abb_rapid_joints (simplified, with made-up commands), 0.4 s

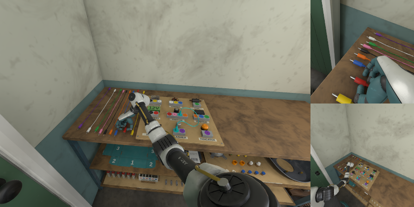R joints 46 19 67 57 -99 -37, 567 -253 -16, -27 25 -93, 68 74 0, 12, tips 17 28 106, 17 67 107, 6 43 74, -10 40 66, -22 39 60. Torso joints 309. Base. Head -41 34. Camera 90 -62 561, 59 -54 -60, -65 -76 4
MoveAbsJ [45.9,19.0,66.7,56.9,-99.1,-37.0], v10, fine, tool0;
g_MoveTo 12.2;
Set_thumb [17.4,27.7,105.9];
Set_index [17.3,66.5,107.4];
Set_middle [6.1,43.3,74.5];
Set_ring [-9.9,40.4,66.1];
Set_little [-21.6,39.3,59.7];
Set_torso [308.6];
Set_base [0.0,0.0,0.0];
Set_head [-40.8,33.7];

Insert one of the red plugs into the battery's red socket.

MoveAbsJ [45.7,19.0,66.5,56.9,-98.9,-37.3], v10, fine, tool0;
g_MoveTo 7.2;
Set_thumb [17.4,32.7,105.9];
Set_index [17.3,61.5,107.4];
Set_middle [6.1,43.3,74.6];
Set_ring [-9.9,40.4,66.6];
Set_little [-21.4,39.3,59.8];
Set_base [-0.1,-0.1,0.0];
